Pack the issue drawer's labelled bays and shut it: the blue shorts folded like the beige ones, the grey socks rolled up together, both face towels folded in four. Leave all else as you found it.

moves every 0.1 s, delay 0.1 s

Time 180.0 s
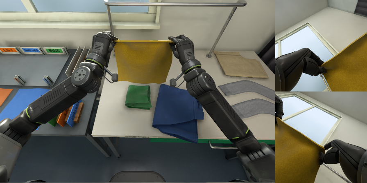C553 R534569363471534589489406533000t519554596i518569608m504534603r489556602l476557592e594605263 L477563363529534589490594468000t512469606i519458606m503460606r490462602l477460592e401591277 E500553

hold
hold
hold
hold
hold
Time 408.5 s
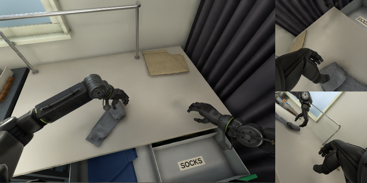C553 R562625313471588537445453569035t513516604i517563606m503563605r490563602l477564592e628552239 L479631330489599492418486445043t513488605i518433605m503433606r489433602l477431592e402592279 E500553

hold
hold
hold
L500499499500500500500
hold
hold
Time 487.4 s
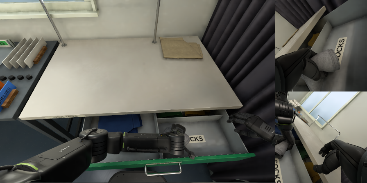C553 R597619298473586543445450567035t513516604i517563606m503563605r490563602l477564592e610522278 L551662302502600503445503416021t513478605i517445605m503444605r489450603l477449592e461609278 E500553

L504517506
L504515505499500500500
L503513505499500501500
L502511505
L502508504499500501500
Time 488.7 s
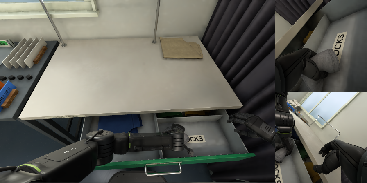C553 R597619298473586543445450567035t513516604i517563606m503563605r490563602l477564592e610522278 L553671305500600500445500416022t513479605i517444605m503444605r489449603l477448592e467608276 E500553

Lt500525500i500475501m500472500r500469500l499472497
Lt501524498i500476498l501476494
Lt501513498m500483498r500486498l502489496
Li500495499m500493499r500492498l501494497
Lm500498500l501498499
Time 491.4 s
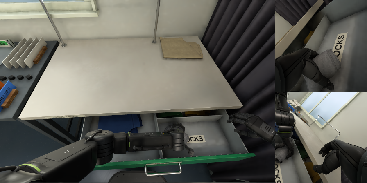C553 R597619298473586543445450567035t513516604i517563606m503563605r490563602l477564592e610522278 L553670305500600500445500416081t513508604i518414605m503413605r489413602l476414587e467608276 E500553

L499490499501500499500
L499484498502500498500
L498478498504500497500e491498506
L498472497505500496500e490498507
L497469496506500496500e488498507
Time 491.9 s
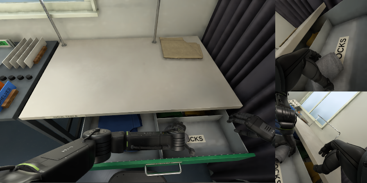C553 R597620298473586543445450567035t513516604i517563606m503563605r490563602l477564592e610523278 L553664305502600503445504416081t513508604i518414605m503413605r489413602l476414587e465608277 E500553

L493467496507500496500
L489465495508500495500
L483462494509500494500
L477460493510500493500
L472457492511500493500e466500506
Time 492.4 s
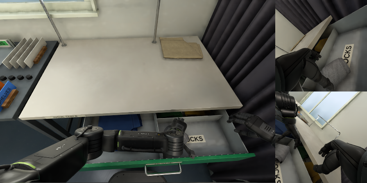C553 R597620298473586543445450567035t513516604i517563606m503563605r490563602l477564592e610523278 L550650303510599514446517418081t513508604i518414605m503413605r489413602l476414587e457608279 E500553

L470458492512500493500e466499506
L477469493509500495500
hold
L494494498
hold
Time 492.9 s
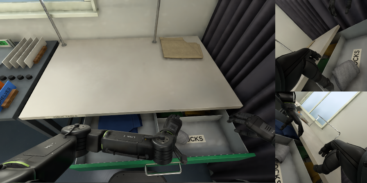C553 R597619298473586543445450567035t513516604i517563606m503563605r490563602l477564592e611522278 L541636301517595526448531421081t513508604i518414605m503413605r489413602l476414587e446608281 E500553

hold
hold
B497500500
B486499500
B472497500
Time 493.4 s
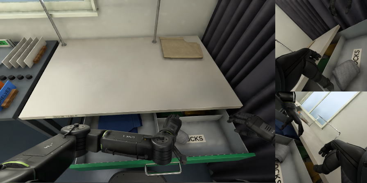C553 R597619297473586542445450567035t513516604i517563606m503563605r490563602l477564592e611522277 L541636301517595525448531420081t513508604i518414605m503413605r489413602l476414587e445608281 E500553

B459496501
B449495501
B443495500
B441495500
B443495501
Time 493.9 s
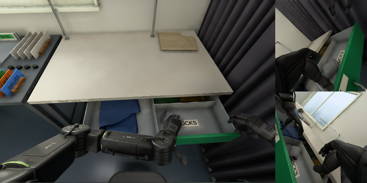C553 R597619298473586543445450567035t513516604i517563606m503563605r490563602l477564592e610522281 L541636301517595526448531421081t513508604i518414605m503413605r489413602l476414587e445608284 E500553

B450496501
B460497500
B472497500
B487498500
hold
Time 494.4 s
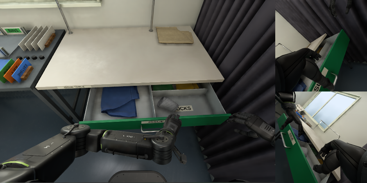C553 R597619299473586543445450567035t513516604i517563606m503563605r490563602l477564592e610523280 L541636302517595526448531421081t513508604i518414605m503413605r489413602l476414587e445608284 E500553

hold
hold
hold
hold
hold
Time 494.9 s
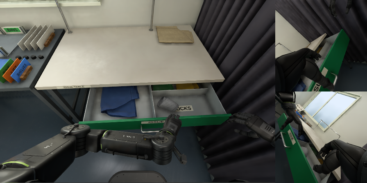C553 R597619298473586543445450567035t513516604i517563606m503563605r490563602l477564592e611522278 L541636302517595526448531421081t513508604i518414605m503413605r489413602l476414587e445608281 E500553

hold
L492502496502497498500t500497500i500502500m500502500r500503500l500501501e495509488
L485503491505493497500t500492500i500507500m500507500r500508500l500505503e490517475
L479506487507490496500t499487500i500512500m500512500r500513500l500509504e487522464
L478507487507489496500t499488500i500512500m500512500r500513500l500508504e487522460
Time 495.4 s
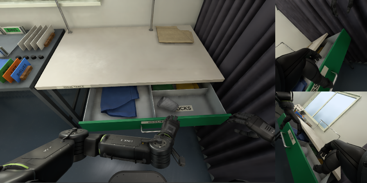C553 R597619298473586543445450567035t513516604i517563606m503563605r490563602l477564592e610522278 L538637300518594529452534419071t513502605i517419605m503418605r489419602l476417589e444610278 E500553

L478509489508489496500t500488500i500512500m500512500r500513500l500508502e488520459
L479509491508489497500t500494500i500506500m500511500r500505500l500508501e489518459
L480510493508490497500t500494500i500505500m500505500r500505500l500505500e490515460
L481510494508490497500t500499500i500501500m500500499l500502499e492513460
L482511496508490497500t500494500i500503500m500500499l500502498e494511462
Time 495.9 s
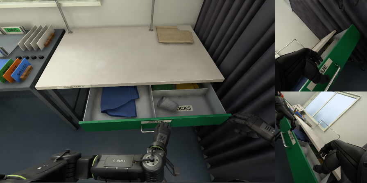C553 R597619298473586543445450567035t513516604i517563606m503563605r490563602l477564592e611522278 L530640297517589542466545417043t512488604i517433605m503434605r489433602l477432593e438618261 E500553

L483512498508490497500t500499500m500502500l499494498e496509463
L484512500509490498500t500498500m500501501l499499498e498507465
L484513500509490498500t500494499i500504499m500503500l500501499e500506466
L484514500509490498500t501500500i500501500m500501500l500502500e502504468
L485515500508490498500t500501500l500502500e504503470
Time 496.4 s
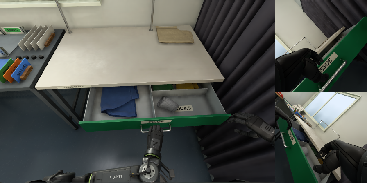C553 R597619298473586543445450567035t513516604i517563606m503563605r490563602l477564592e611522278 L523645297514583554480556419035t513483604i517437605m503435605r489434602l477432592e436622246 E500553

L485516501508490498500l500501500e506503472
L485516501509490499500e508502473
L486517502509490499500t500501500e510502475
L487517502508491500500e511501479
L491512501506493500500e509501486
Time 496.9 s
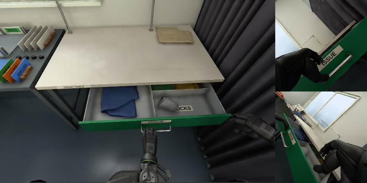C553 R597619298473586543445450567035t513516604i517563606m503563605r490563602l477564592e611522278 L517652299507576565492565425038t513486604i517436605m503435605r489434602l477433592e438623235 E500553

Le505500492
hold
hold
L499500499
hold
L502502501
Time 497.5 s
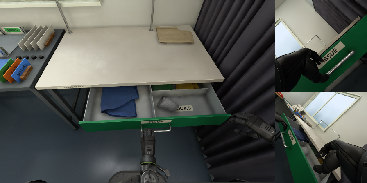C553 R597619298473586543445450567035t513516604i517563606m503563605r490563602l477564592e611522278 L515654299504573568496568427038t513486604i517436605m503435605r489434602l477433592e441623231 E500553

L507505505500498500500
L511508508500496500500
L511510510500496500500
L510510511500497500500
L507511511
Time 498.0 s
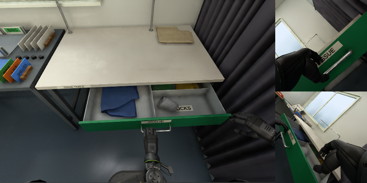C553 R597619298473586543445450567035t513516604i517563606m503563605r490563602l477564592e610522278 L518657302501573569498569427038t513486604i517436605m503435605r489434602l477433592e446623233 E500553

L504511511
L502511511
L499511512
L498512511
L497510509
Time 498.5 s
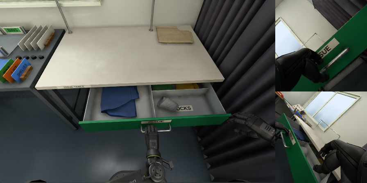C553 R597619298473586543445450567035t513516604i517563606m503563605r490563602l477564592e610522278 L520662307500573569499569427038t513486604i517436605m503435605r489434602l477433592e450623236 E500553

hold
L498502502
hold
hold
hold
Lt500497500i500503500m500502500r500503500l500503500
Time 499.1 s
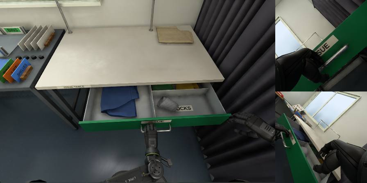C553 R597619298473586543445450567035t513516604i517563606m503563605r490563602l477564592e610522278 L519664309500573568499568427038t513486604i517436605m503435605r489434602l477433592e451623238 E500553

Lt500495500i500505500m500505500r500505500l500505500
Li500505500r500505500l500505500
Lt500496500i500505500m500505500r500505500l500505500
Lt500496500i500505500m500505500r500505500l500505500
Lt500496500i500505500m500505500r500505500l500505500
Lt500496500i500505500m500505500r500505500l500505500
